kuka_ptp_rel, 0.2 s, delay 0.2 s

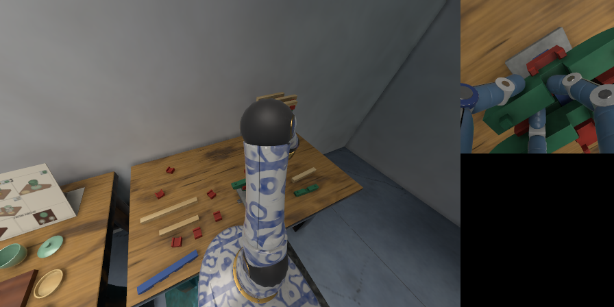R joints 5 21 -45 123 27 54 -97, 319 -210 184, -1 19 -98, 87 48 8, 26, tips 0 -22 146, 17 9 146, -19 11 146. Torso joints 575. Base. Head -24 45. Camera 15 118 802, 65 -29 -70, -41 -91 0

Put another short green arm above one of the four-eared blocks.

PTP_REL {A1 -1.34, A2 -2.69, A3 -1.31, A4 -1.21, A5 -2.89, A6 2.72, A7 2.65}
GRIP(42.5)
SET_thumb({thumb_x 0.0, thumb_y -7.7, thumb_z 0.1})
SET_index({index_x 7.4, index_y 5.1, index_z 0.0})
SET_middle({middle_x -6.5, middle_y 3.2, middle_z 0.0})
